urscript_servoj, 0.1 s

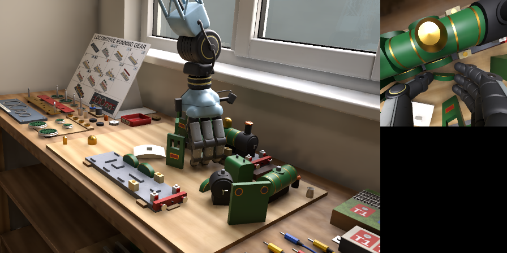R joints -3 44 1 104 -6 27 108, 740 34 37, 8 -3 -100, -16 -99 2, 48, tips 0 -36 176, 30 33 177, 0 35 178, -30 33 177. Torso joints 477. Camera 260 -745 397, 47 83 -30, 88 -47 7
servoj([-0.0472, 0.7758, 0.0219, 1.8162, -0.1118, 0.4696, 1.8904])
rq_move(175)
set_thumb([0.000, -0.036, 0.176])
set_index([0.030, 0.033, 0.177])
set_middle([0.000, 0.035, 0.178])
set_ring([-0.030, 0.033, 0.177])
set_torso([0.477])

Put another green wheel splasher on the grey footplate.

servoj([-0.0056, 0.7694, 0.0488, 1.8336, -0.1372, 0.4573, 1.8119])
rq_move(200)
set_thumb([0.000, -0.033, 0.175])
set_middle([0.000, 0.033, 0.177])
